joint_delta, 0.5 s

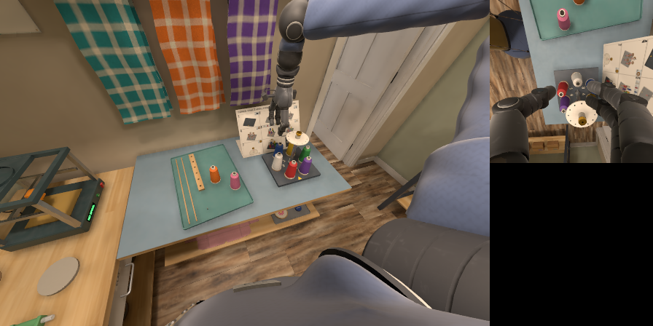R joints 131 52 -126 117 -78 20 158, 665 -359 345, 0 0 -100, 99 -15 0, 54, tips 0 -39 176, 15 38 178, -15 38 178. Torso joints 774. Base. Camera 132 -33 760, 65 -21 -73, -31 -95 0

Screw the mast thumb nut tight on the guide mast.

done
